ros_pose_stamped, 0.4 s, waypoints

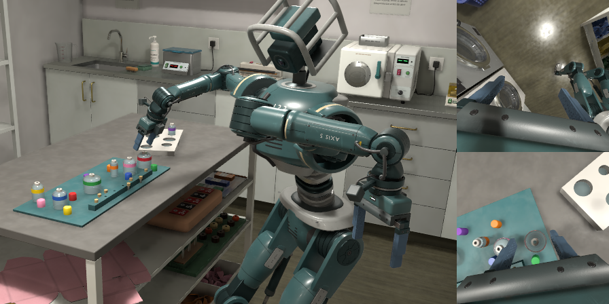R 358 -519 96, 26 -35 -90, -79 -61 1, 69. L 164 571 203, 0 0 -100, 0 -100 0, 110. Base. Camera 817 1320 706, -38 -87 -32, -92 39 4
right_pose: {position: {x: 0.3579, y: -0.5188, z: 0.0961}, orientation: {x: 0.874, y: -0.431, z: 0.201, w: 0.104}}
right_gripper: {position: 0.0685}
left_pose: {position: {x: 0.1637, y: 0.5711, z: 0.2032}, orientation: {x: 1.000, y: 0.000, z: 0.000, w: 0.000}}
left_gripper: {position: 0.1100}
base: {forward: 0.0000, left: 0.0000, turn_left: 0.000}

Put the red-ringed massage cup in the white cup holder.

right_pose: {position: {x: 0.3564, y: -0.5192, z: 0.0501}, orientation: {x: 0.875, y: -0.427, z: 0.204, w: 0.102}}
base: {forward: -0.0001, left: -0.0001, turn_left: 0.000}
